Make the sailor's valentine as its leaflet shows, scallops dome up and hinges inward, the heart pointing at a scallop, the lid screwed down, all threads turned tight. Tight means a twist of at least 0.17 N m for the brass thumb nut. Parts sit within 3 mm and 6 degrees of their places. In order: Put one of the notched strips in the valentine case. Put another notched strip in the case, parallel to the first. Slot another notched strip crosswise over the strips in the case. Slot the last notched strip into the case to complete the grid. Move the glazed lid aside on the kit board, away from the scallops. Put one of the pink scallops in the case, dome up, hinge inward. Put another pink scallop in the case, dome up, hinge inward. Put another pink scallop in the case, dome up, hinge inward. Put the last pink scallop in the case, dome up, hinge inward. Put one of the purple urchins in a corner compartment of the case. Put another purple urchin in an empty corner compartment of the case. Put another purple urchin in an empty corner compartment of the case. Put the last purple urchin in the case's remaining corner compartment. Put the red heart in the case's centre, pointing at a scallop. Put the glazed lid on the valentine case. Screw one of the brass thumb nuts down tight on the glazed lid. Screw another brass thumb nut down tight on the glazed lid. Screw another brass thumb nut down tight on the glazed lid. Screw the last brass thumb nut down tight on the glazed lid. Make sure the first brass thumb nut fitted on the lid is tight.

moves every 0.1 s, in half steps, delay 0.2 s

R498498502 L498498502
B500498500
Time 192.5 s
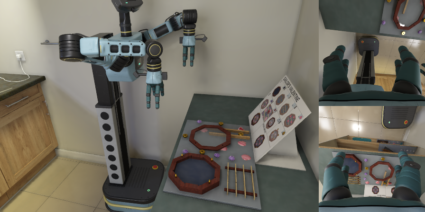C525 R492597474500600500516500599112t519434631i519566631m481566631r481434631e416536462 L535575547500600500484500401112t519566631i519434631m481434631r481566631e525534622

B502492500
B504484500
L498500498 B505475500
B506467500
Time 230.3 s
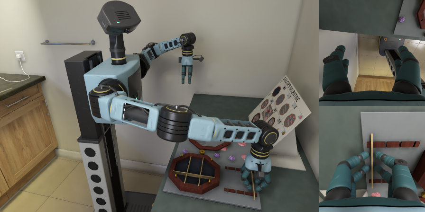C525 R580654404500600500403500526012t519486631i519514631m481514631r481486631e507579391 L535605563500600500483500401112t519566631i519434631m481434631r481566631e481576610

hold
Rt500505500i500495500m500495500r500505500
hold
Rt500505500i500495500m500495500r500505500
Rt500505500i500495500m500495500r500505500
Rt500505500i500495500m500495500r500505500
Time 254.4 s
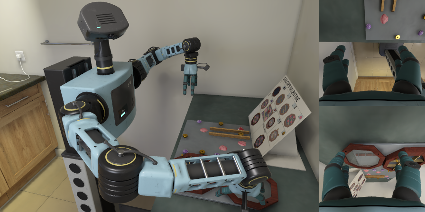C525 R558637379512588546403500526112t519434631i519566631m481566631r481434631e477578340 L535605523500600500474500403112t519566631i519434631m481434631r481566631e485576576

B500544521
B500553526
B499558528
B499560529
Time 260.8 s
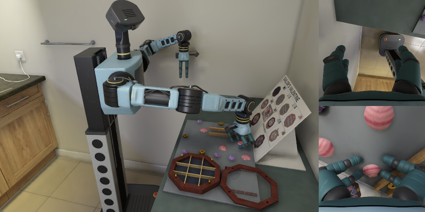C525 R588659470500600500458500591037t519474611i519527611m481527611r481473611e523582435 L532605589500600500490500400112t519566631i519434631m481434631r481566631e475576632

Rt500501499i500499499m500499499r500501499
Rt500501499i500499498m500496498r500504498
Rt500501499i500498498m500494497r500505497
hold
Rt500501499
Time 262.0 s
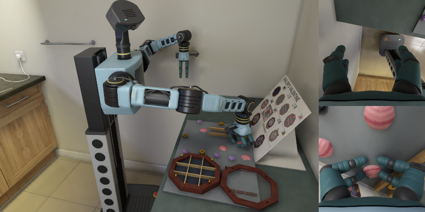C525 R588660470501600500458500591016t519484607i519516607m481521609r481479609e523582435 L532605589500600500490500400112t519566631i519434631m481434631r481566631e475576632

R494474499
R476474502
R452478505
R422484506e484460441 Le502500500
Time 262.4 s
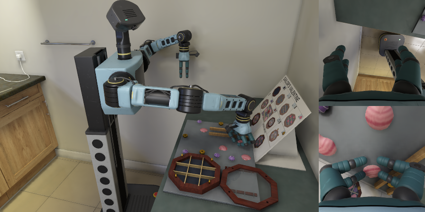C525 R588658470500600500458500591016t519484607i519516607m481520609r481479609e523581434 L532605589500600500490500400112t519566631i519434631m481434631r481566631e475576632

R396490508
R376494510
R368498511
R374502510
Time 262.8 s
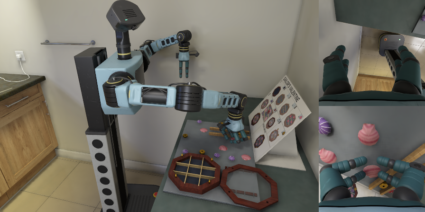C525 R577655471501600500458501591016t519484607i519516607m481520609r481479609e521574424 L532605589500600500491500400112t519566631i519434631m481434631r481566631e475576632

R387508511
R410512509
R434518505
R460520502
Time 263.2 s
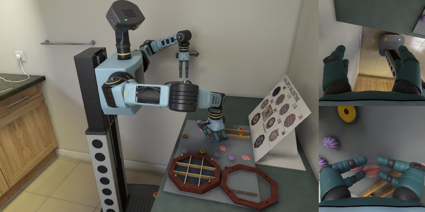C525 R556655473502600500458501591016t519484607i519516607m481520609r481479609e516569414 L532605589500600500491500400112t519566631i519434631m481434631r481566631e475576632

R480520500
R492516499
R498512498
R498508498
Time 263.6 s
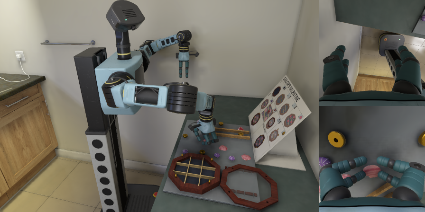C525 R548658473501600500458500591016t519484607i519516607m481520609r481479609e515570412 L532605589500600500491500400112t519566631i519434631m481434631r481566631e475576632

R500506498
hold
hold
hold
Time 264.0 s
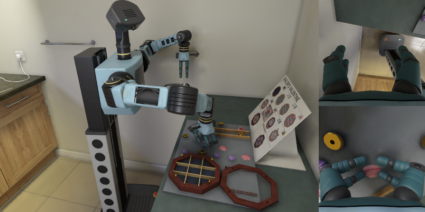C525 R548660473500600500458500591016t519484607i519516607m481520609r481479609e515571413 L532605589500600500490500400112t519566631i519434631m481434631r481566631e475576632

hold
Rt500499501i500501500m500496498r500505498
Rt500495502i500505502m500500499r500501500
Rt500491503i500509503m500505501r500496501
Rt500490503i500509504m500506502r500494502
Rm500506502r500494502
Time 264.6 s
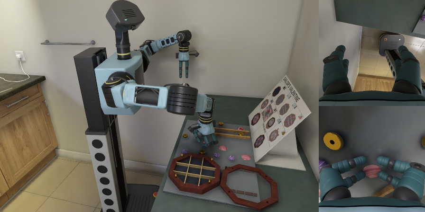C525 R548660473501600500458500591019t519483608i519517608m481521609r481479609e515571413 L532605589500600500490500400112t519566631i519434631m481434631r481566631e475576632

R498502498t500494502i500505502m500506502r500494502
Rt500495502i500505502m500505502r500495502
Ri500505502
Rt500496502i500505502m500504502r500496502
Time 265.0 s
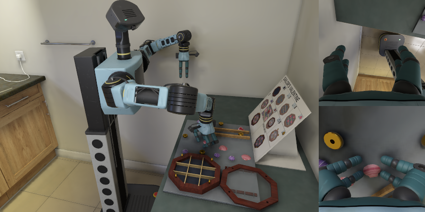C525 R548660474500600500458500591035t519474610i519525610m481526610r481474610e515571413 L532605589500600500491500400112t519566631i519434631m481434631r481566631e475576632

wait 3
R498498498
R498490498
R498478498
R498468498500494500500t500499500i500501500m500501500r500499500
R501470494500462500500t500501499i500499499m500499499r500501499
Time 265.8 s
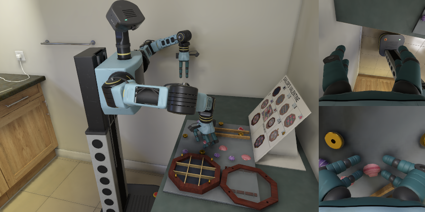C525 R548659474500600500458500591040t519472612i519528612m481528612r481472612e515571413 L532606589500600500490500400112t519566631i519434631m481434631r481566631e475576632

R505478489500426500500
R509488485500398500500e495494494
R513496485500386500500e498498496
R515498486500384500500
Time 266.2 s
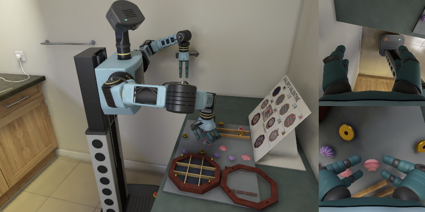C525 R548654473500600500436500576038t519473612i519527612m481527612r481473612e514569411 L532605589500600500490500400112t519566631i519434631m481434631r481566631e475576632

R513500493500390500500
R510500495500422500500
hold
hold
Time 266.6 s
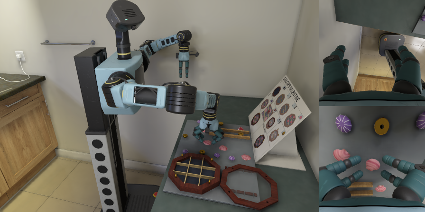C525 R551654471500600500402500520038t519473611i519527611m481527611r481473611e514569411 L532605589500600500490500400112t519566631i519434631m481434631r481566631e475576632

hold
hold
R496512500500498500500
R494526501
R494532501
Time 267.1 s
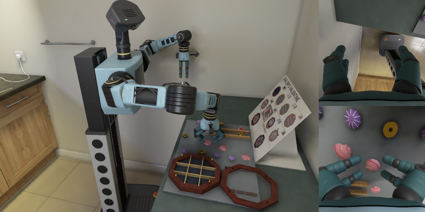C525 R552654471500600500400500509038t519473611i519527611m481527611r481473611e514569411 L532605589500600500490500400112t519566631i519434631m481434631r481566631e475576632

R496528498
R498518498
R498512498
hold
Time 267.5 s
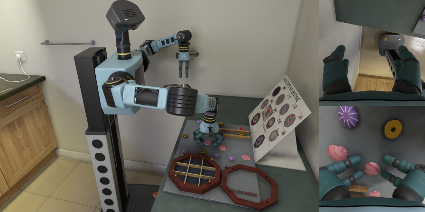C525 R551659471499600500400499508038t519473611i519527611m481527611r481473611e515572412 L532605589500600500491500400112t519566631i519434631m481434631r481566631e475576632

hold
hold
R498506498t500504498i500496498m500496498r500504498
R498508498t500510498i500490498m500490498r500510498
Rt500510498i500490498m500490498r500510498
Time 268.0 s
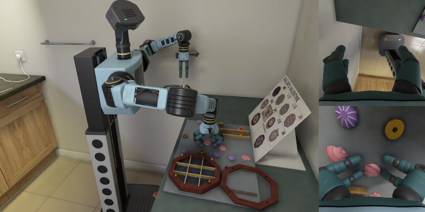C525 R551659471500600500400500508038t519473611i519527611m481527611r481473611e515572412 L532605589500600500490500400112t519566631i519434631m481434631r481566631e475576632

Rt500502498i500497498m500497498r500504498
R498504498t500501498i500497497m500496497r500504497
Rt500500499i500498498
hold
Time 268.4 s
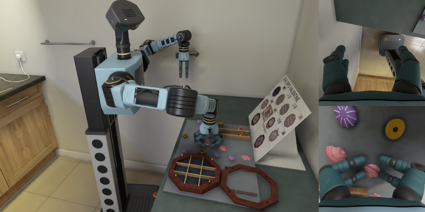C525 R551660471500600500400500508021t519482609i519519609m481521609r481479609e515573412 L532605589500600500490500400112t519566631i519434631m481434631r481566631e475576632

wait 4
R498500498
R498494498
R498486498
R498478498
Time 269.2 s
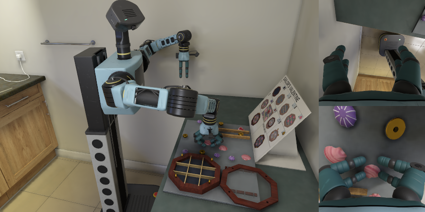C525 R551660471500600500400500508019t519482608i519517607m481521608r481479608e515573412 L532605589500600500490500400112t519566631i519434631m481434631r481566631e475576632

R496472496
R489464489500506500500
R477458474498514500500r500504499
R459456450494528501500e466466459
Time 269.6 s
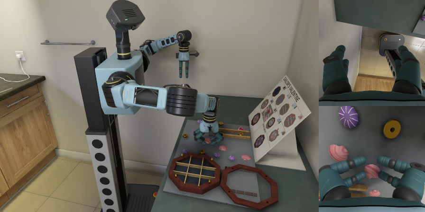C525 R551657471500600500400500509019t519482608i519517607m481521608r481479608e514571411 L532605589500600500490500400112t519566631i519434631m481434631r481566631e475576632

R439462428490542503500
R423470411488552505500
R414478402488558505500
R412486400489560507500
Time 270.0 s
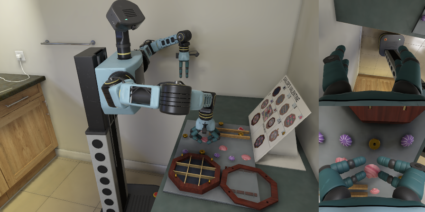C525 R544650462500600497403500526019t519482608i519517607m481521608r481480609e509566404 L532605589500600500490500400112t519566631i519434631m481434631r481566631e475576632

R412490400489562509500
R412494400489562511500e399524432
R412498400489562511500e391534438
R414504406489558511500e390546449
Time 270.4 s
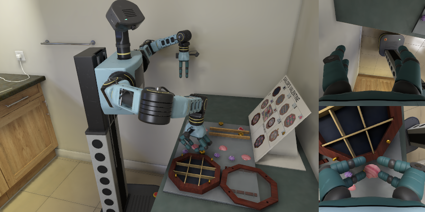C525 R530647445494600492419500558019t519482608i519517607m481521608r481480609e495565391 L532605589500600500491500400112t519566631i519434631m481434631r481566631e475576632

R423506415491554511500e396544462
R437512432491544511500
R455514448495532509500
R473512471495518507500
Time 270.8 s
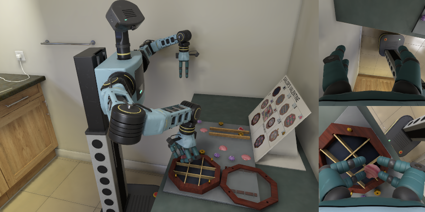C525 R516647429486599491443500582019t519482608i519517607m481521608r481480609e475572381 L532605589500600500490500400112t519566631i519434631m481434631r481566631e475576632

hold
hold
R498500500500502500500
hold
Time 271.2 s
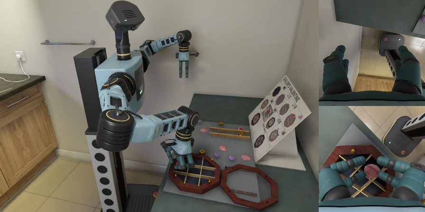C525 R512649423482598490452500588019t519482608i519517607m481521608r481480609e467575379 L532605589500600500491500400112t519566631i519434631m481434631r481566631e475576632

hold
hold
hold
hold
hold
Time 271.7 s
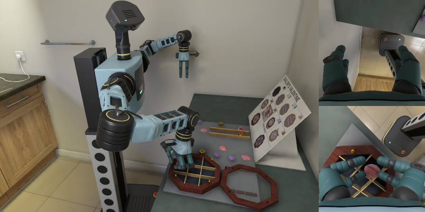C525 R512649423482598490453500588019t519482608i519517607m481521608r481480609e467575379 L532605589500600500490500400112t519566631i519434631m481434631r481566631e475576632

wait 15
R498510498
R500520498500498500500
R500524498
R500520498
R500514500
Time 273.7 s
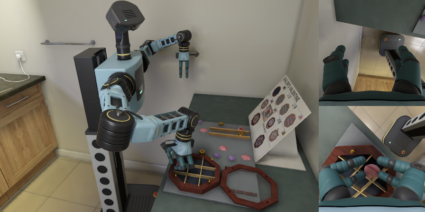C525 R512651423482598490453500588019t519482608i519517607m481521608r481480609e468575379 L532605589500600500490500400112t519566631i519434631m481434631r481566631e475576632

R498510500
hold
hold
hold
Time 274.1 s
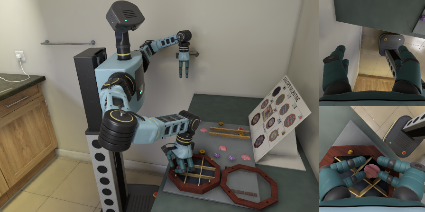C525 R512654423482598490452500588019t519482608i519517607m481521608r481480609e469576379 L532605589500600500490500400112t519566631i519434631m481434631r481566631e475576632

hold
hold
hold
R500500500
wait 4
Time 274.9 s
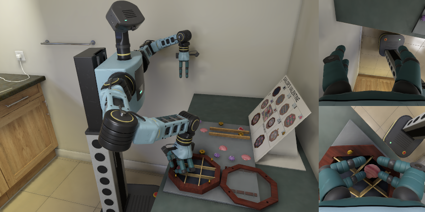C525 R512654423482598490452500588019t519482608i519517607m481521608r481480609e469576379 L532605589500600500490500400112t519566631i519434631m481434631r481566631e475576632

hold
Rt500499500i500501500m500497499r500503498
Rt500497501i500504501m500501500r500500499
Rt500495501i500506502m500502501r500497500
Rm500503501
Ri500504501r500497501
hold
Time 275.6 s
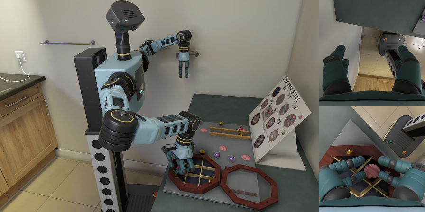C525 R512654423482598490452500588025t519479608i519520608m481522609r481479609e469576379 L532605589500600500490500400112t519566631i519434631m481434631r481566631e475576632

hold
R498494500t500497502i500503502m500502501r500497501
R498486500t500496503i500504503m500503502r500495503
R498472500i500503502m500503502
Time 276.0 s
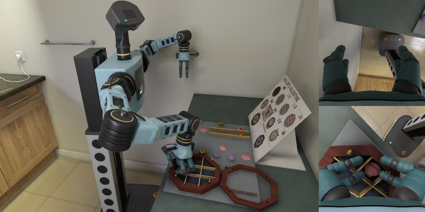C525 R512654423482598490452500588030t519477609i519523609m481524609r481477609e469576379 L532605589500600500490500400112t519566631i519434631m481434631r481566631e475576632

R502464500
R519466506500504498500r500499500
R541474512502506498500r500501500
R572482521502510496500
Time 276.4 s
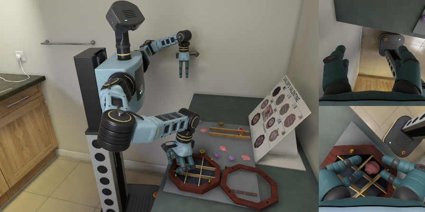C525 R512650423482598490452500588037t519473611i519526611m481526611r481473612e468575379 L532605589500600500490500400112t519566631i519434631m481434631r481566631e475576632

R599488528503512494500
R616494535503516490500
R622496536505516487500
R624498536505516487500
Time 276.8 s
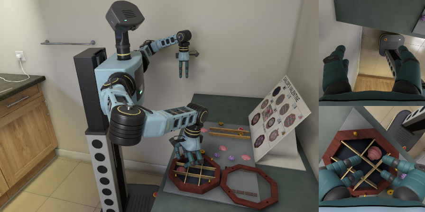C525 R523647426483598492457500590037t519473611i519527611m481527611r481473612e477572381 L532605589500600500491500400112t519566631i519434631m481434631r481566631e475576632

R624500536505516487500
R624504536505516487500
R626506536503516486500
R626510536503516486500
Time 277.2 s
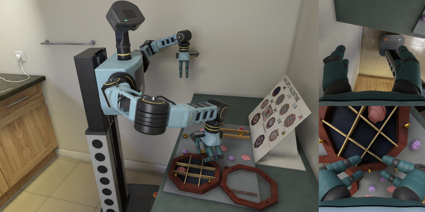C525 R544646433488599496466500594037t519473611i519527611m481527611r481473612e493570389 L532605589500600500490500400112t519566631i519434631m481434631r481566631e475576632

R624512536503516486500
R616518533503516486500
R601522528501514488500
R578528520501512490500
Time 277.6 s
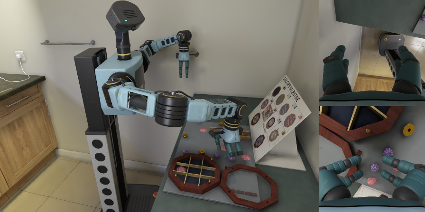C525 R566648440494600499475500597037t519473611i519527611m481527611r481473612e507572401 L532605589500600500490500400112t519566631i519434631m481434631r481566631e475576632

R554532515501508492500
R527524507
R510514501
R502502498500500496500
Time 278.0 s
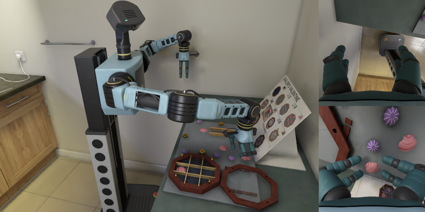C525 R581652445498600500482499598037t519473611i519527611m481527611r481473612e515577413 L532605589500600500490500400112t519566631i519434631m481434631r481566631e475576632

hold
hold
R498500498
hold
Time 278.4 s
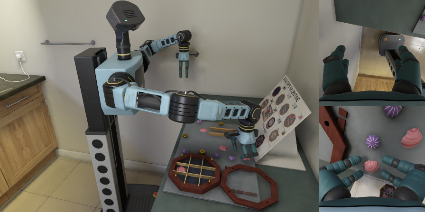C525 R583654445500600500483500598037t519473611i519527611m481527611r481473612e516578414 L532605589500600500491500400112t519566631i519434631m481434631r481566631e475576632

hold
hold
R498500498
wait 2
R498512496
R500524496500502500500
R500530496
